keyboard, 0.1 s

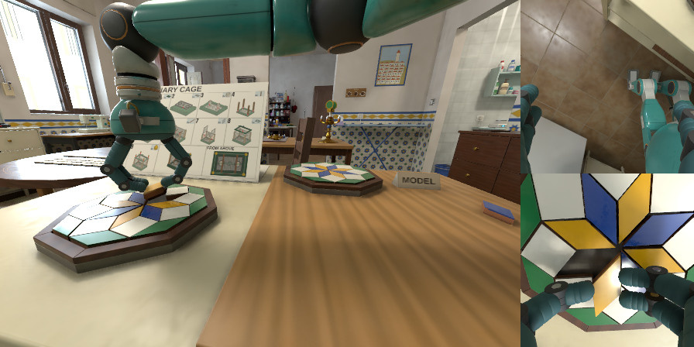R -189 117 313, -1 100 -1, -93 -1 -37, 20, tips 0 -20 130, 12 18 131, -12 18 131. L -401 -112 -21, 1 100 0, 95 0 32, 126, tips 0 75 145, 12 -74 147, -12 -74 147. Base. Head -19 16. Camera 156, 0 27 96, 100 0 0

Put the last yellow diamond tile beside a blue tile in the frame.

R> f1 x15
